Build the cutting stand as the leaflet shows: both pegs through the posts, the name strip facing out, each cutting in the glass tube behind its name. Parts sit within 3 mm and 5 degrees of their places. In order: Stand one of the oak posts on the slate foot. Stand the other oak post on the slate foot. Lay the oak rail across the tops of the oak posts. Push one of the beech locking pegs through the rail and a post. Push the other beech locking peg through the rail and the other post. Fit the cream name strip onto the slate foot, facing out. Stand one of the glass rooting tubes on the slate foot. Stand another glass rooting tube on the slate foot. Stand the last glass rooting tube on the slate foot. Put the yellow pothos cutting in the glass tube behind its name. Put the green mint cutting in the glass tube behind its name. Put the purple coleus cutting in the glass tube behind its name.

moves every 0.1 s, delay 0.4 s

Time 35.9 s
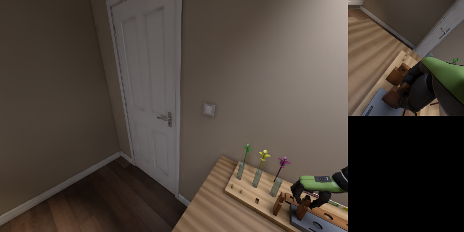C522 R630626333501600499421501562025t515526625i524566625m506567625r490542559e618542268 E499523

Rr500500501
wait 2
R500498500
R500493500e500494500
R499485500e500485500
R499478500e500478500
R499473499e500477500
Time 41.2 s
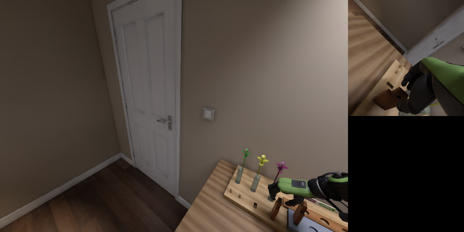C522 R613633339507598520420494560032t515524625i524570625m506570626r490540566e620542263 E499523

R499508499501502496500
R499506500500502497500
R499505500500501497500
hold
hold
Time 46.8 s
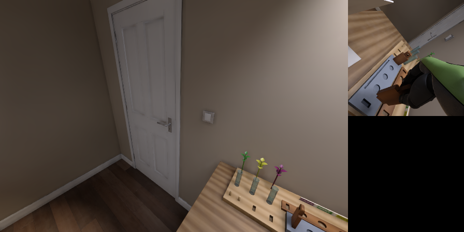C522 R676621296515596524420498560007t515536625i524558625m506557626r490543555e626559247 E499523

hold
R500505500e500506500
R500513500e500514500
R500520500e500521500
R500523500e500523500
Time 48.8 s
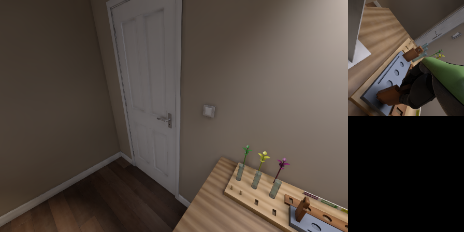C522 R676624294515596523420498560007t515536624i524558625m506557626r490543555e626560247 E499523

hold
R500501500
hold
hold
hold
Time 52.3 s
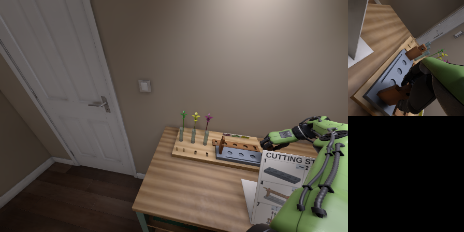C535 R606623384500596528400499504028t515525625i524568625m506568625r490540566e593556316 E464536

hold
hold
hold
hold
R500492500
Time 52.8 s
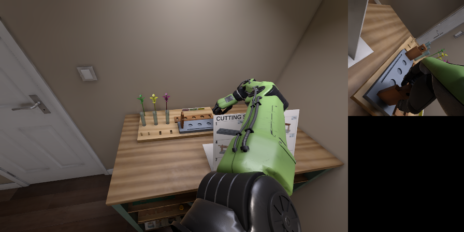C540 R571621404494596528402499483028t515525625i524568625m506568625r490540566e572554335 E451540

R500485500499499501500e497497502
R500482500498499501500
R500484499498499501500
R499489500
hold
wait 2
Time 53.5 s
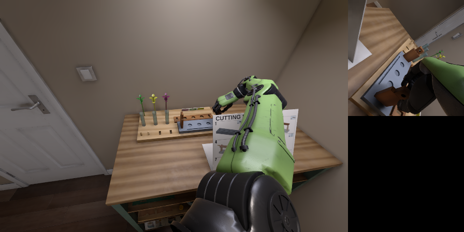C540 R571616404493596526402498482028t515525625i524568625m506568625r490540566e571553336 E451540

hold
R500499500
R500494500e500496500
R500487500e500488500
R499479499e500481500
R499474499e500477500
R500472499e499476501
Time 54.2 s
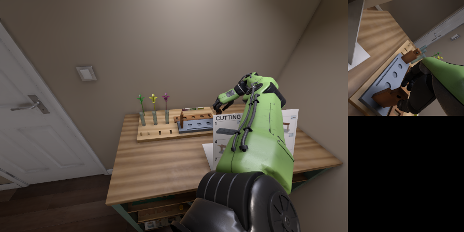C540 R571614404493596526402497481028t515525625i524568625m506568625r490540566e571553336 E451540

R500474499e500477500
R500479500e500478500
R499485500e501481499
hold
R500499499
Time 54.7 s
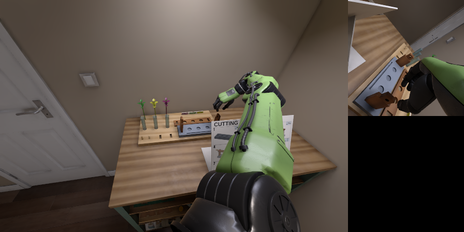C540 R571612404492596525402497481028t515525625i524568625m506568625r490540566e571554336 E451540

hold
hold
hold
R497499502499503500500t500495499i500505500m500506500
R493500506498507500500t500487499i500513500m500514500
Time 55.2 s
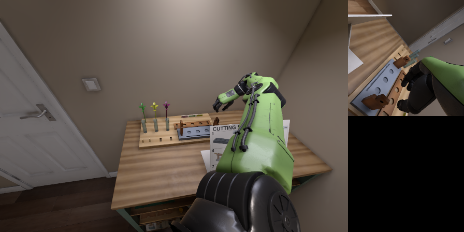C540 R571614404493596526402497481028t515525625i524568625m506568625r490540566e571553336 E451540

R489501510496512500500t500479500i500521500m500521500
R485502512494517501500
R481504514492522502500m500510500
R478505515491525504500
R476506515490527505500
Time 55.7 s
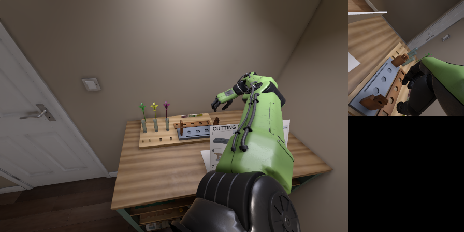C540 R569614406495597523400497491052t514514624i524581625m506581625r490540566e570552337 E451540

R476507515491528506500
R478507516492528507500
R479506516492528507500
R480505516492528507500
R480505517493528506500
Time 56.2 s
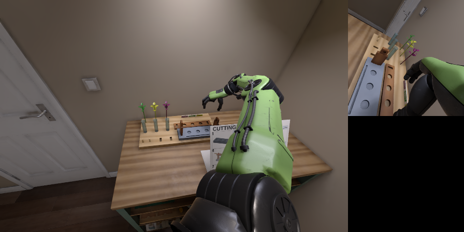C540 R557617413495600508407493537072t514503624i524590625m506590625r490540566e569550337 E451540

R480505517493528505500
R480506516493528504500
R480507515494526503500
R480508513495524503500
R482507510496521503500
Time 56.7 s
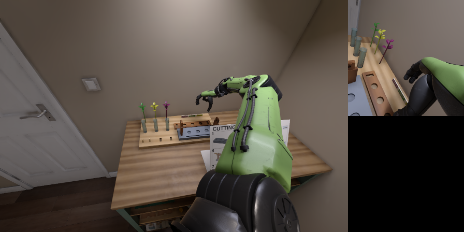C540 R546620422485599498439492579072t514503624i524590625m506590625r490540566e566547339 E451540

R485506508497517503500
R489504505499512502500
R493502503500507502500
R497500502500503501500
R499500501
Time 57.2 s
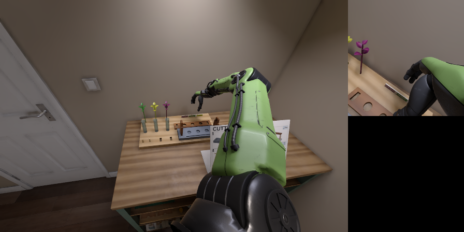C540 R536624428478597496476499597072t514503624i524590625m506590625r490540566e558544343 E451540

hold
hold
R500502499
R500507499e500507500
R500514500e500515500
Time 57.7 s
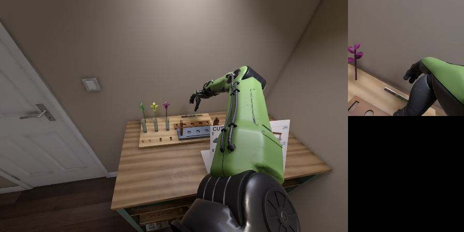C540 R534625429477597497482499598072t514503624i524590625m506590625r490540566e556543343 E451540

R500521501e500521500
R500526501e499523500
R500529500e499524500
R500527500e499523500
R500524501e500523500
R500523501e500522500
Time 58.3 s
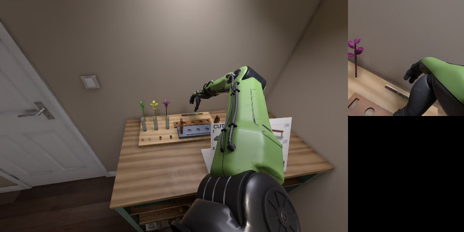C540 R534626429477597497482499598072t514503624i524590625m506590625r490540566e556544343 E451540

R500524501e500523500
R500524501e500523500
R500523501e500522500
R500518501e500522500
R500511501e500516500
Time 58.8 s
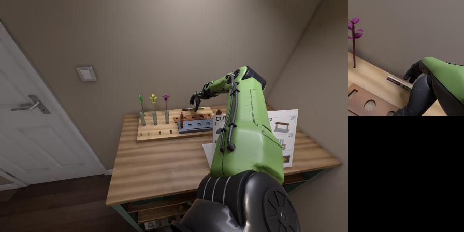C540 R534626428477597497483498598072t514503624i524590625m506590625r490540566e556545343 E451540

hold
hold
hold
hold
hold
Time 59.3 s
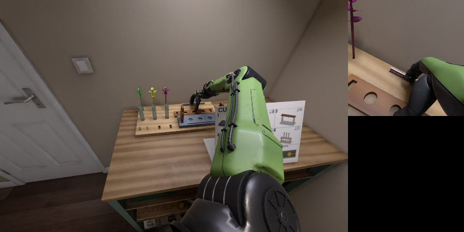C540 R534625429476597497482499598072t514503624i524590625m506590625r490540566e556543343 E451540

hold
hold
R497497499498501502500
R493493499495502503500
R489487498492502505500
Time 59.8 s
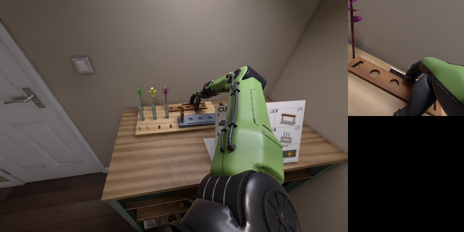C540 R534625429476597497482499598072t514503624i524590625m506590625r490540566e556543343 E451540

R486484496489502506500
R485482495487503507500
R486482494488503506500
R489485495490503504500
R493489496494502502500
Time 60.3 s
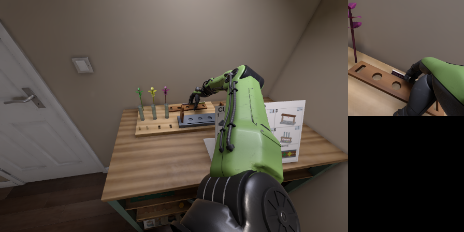C540 R531621428471595489484506599072t514503624i524590625m506590625r490540566e553542344 E451540

R496494497497501501500
hold
hold
hold
R500501500
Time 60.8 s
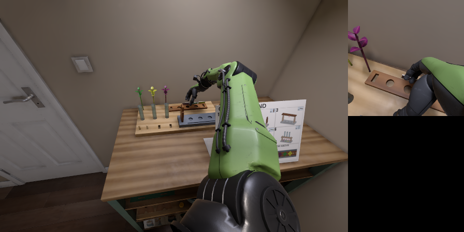C540 R525614425463589475488522597072t514503624i524590625m506590625r490540566e549540345 E451540

R500505500e500507500
R500513500e500515500
R500519500e500521500
R500520501e500521500
R500516500e500517500
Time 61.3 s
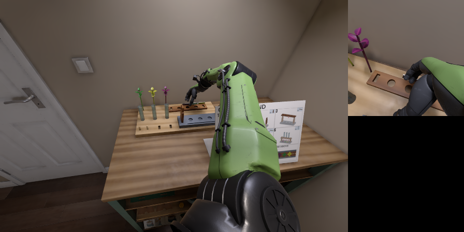C540 R525614425463589475488522597072t514503624i524590625m506590625r490540566e549541345 E451540

R500508500e500509500
hold
hold
hold
hold
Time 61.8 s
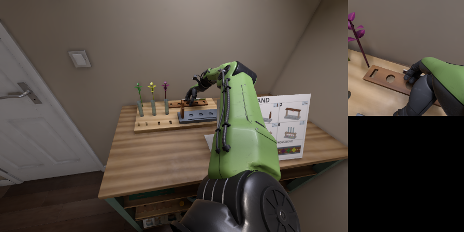C540 R525613425462589474488522597072t514503624i524590625m506590625r490540566e549541345 E451540

R500504499
R499507499501501499500
R499509499
R499509499501501499500
R500508498
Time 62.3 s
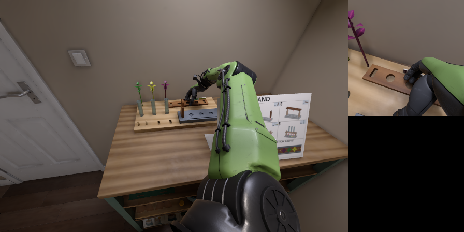C540 R525614425463589475488522597072t514503624i524590625m506590625r490540566e549540345 E451540

R501505497
R502502495499499501500
R502500493498498502500
R502500492497498502500
R502500491497498502500
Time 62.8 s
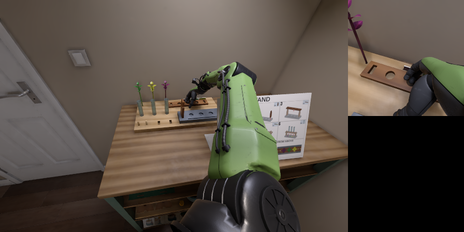C540 R525618424463590476489521597072t514503624i524590625m506590625r490540566e549541345 E451540

R503500491497497503500
R503499491497497503500
R502499492497498502500m500498501
R502499493497498502500
R502498493497498502500
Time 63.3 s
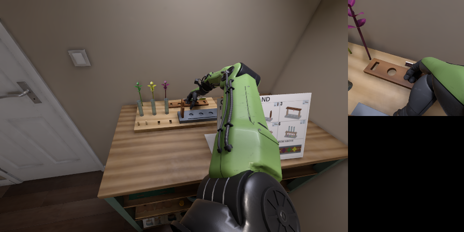C540 R526618420460587470484525595073t514503624i524590625m506592625r490540566e552541344 E451540

R502497495498498501500m500498500
R501494498498499500500
R499490501
R499488502499500500500
R500489501499499501500m500501500
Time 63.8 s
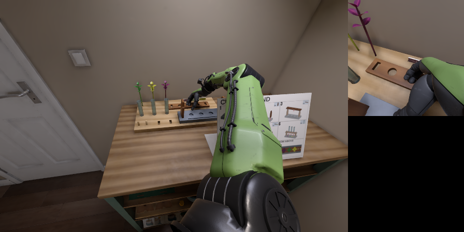C540 R527617417459584465480529594072t514503624i524590625m506590626r490540566e554542344 E451540

R500493500
hold
hold
hold
R500498500
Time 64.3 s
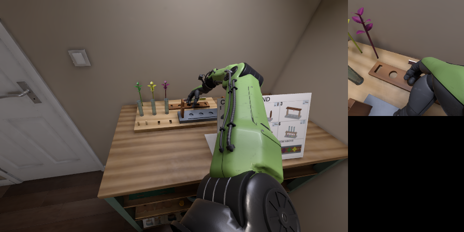C540 R527612417459583463478530593072t514503624i524590625m506590626r490540566e553541344 E451540

R500493500e499493500
R500486500e500485500
R500479499e499480500
R500474498e499478500
R500474499e499477500
R499476499e499477500
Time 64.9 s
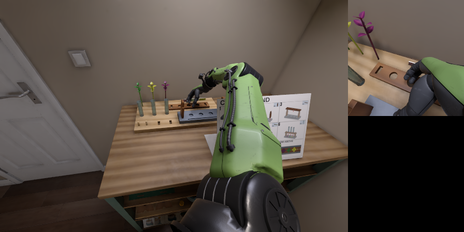C540 R527612417459583463478531593072t514503624i524590625m506590626r490540566e553541344 E451540

R500477499e499477500
R500476499e499477500
R500476499e499477500
R500476499e499477500
R500477499e499477500
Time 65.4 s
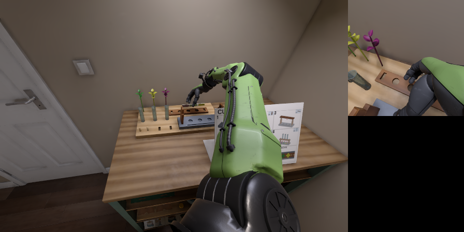C540 R527611417458583463478531593072t514503624i524590625m506590626r490540566e553541344 E451540

R500480499e500478500
R500486499e500481500
R500493499
hold
hold
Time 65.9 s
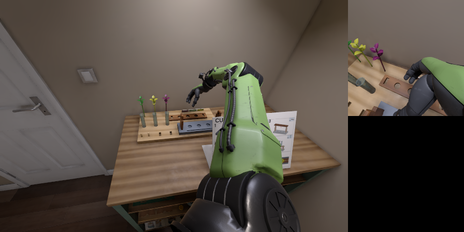C540 R527612417459583463478531593072t514503624i524590625m506590626r490540566e553542344 E451540

R499499501
hold
hold
R500493500499500500500
R500485501499499500500
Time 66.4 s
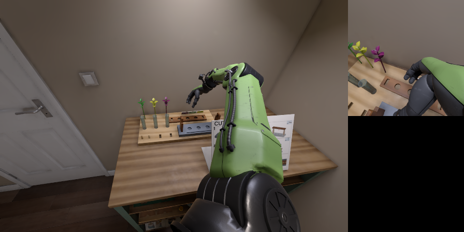C540 R527612417459583463478531593072t514503624i524590625m506590626r490540566e553541344 E451540

R500475501498498501500
R499469500497498502500
R500472499497498501500
R500479499
R500489499499499501500
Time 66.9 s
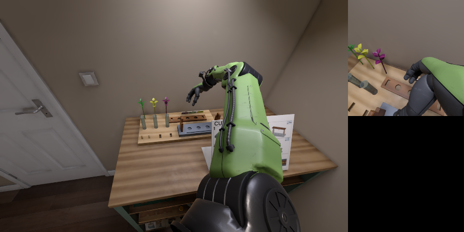C540 R527607417459582461477532592072t514503624i524590625m506590626r490540566e552540344 E451540

hold
R500499499
hold
hold
hold
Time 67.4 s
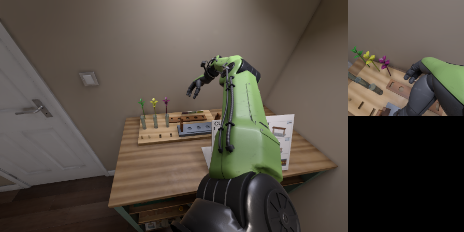C540 R527597417458580458475534590072t514503624i524590625m506590626r490540566e551539345 E451540

B500500503
R500500500 B500500513
B500500529
R497500500 B500500545
B500500558
R496500500 B500500567
B500500571
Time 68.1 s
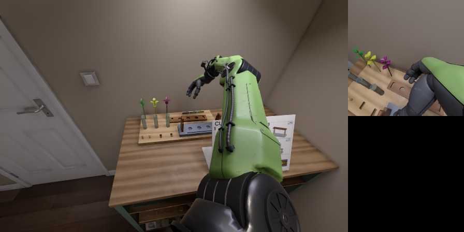C540 R527597417458580458474534590072t514503624i524590625m506590626r490540566e548539345 E451540

B500500571
B500500568
B500500561
B500500549
B500500535
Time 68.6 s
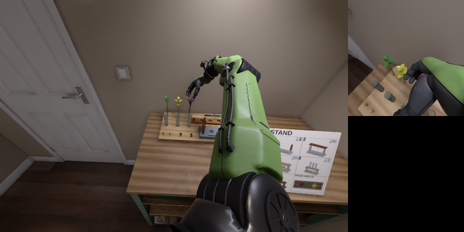C540 R526597417458580458474534590072t514503624i524590625m506590626r490540566e547538345 E451540

R502499499 B500500520
R503499499
R503500500
R502500500
hold
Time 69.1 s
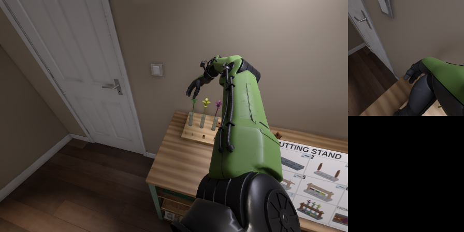C540 R527597417458580458474534590072t514503624i524590625m506590626r490540566e550538345 E451540

hold
hold
R500498500
R500495500e500495500
R500493500e500493500
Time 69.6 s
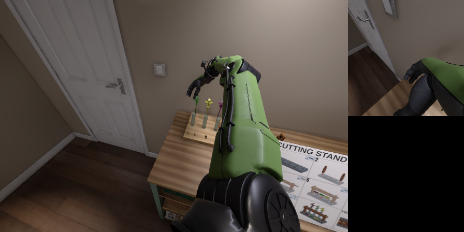C540 R527597417458580458474534590072t514503624i524590625m506590626r490540566e550539345 E451540

Re500494500
R500499499
hold
hold
R508499502500502500500
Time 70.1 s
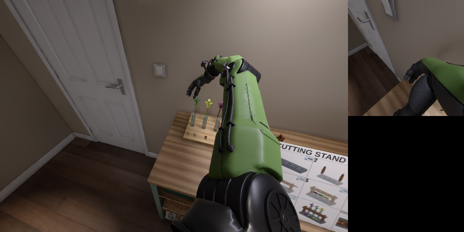C540 R527597417458580458474534590072t514503624i524590625m506590626r490540566e550538345 E451540

R517498503501505500500
R530498505501508501500
R540497505501510501500
R552497505502512501500
R559498503504513500500
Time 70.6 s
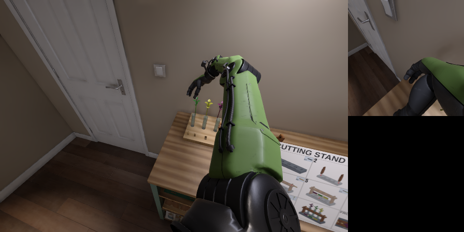C540 R530597418457580459476534591072t514503624i524590625m506590626r490540566e552539344 E451540

R564501500505512499500
R564504497506511498500
R563509495507510496500
R560515492507508495500
R557522489506507494500
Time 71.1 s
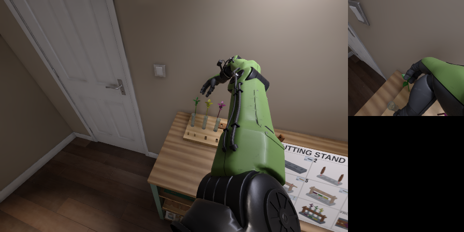C540 R554596421449581472495529595072t514503624i524590625m506590626r490540566e561546341 E451540

R554527486505507494500
R550533484504506493500
R546539481502506493500
R540544479501506492500
R534548479500506492500e516513485
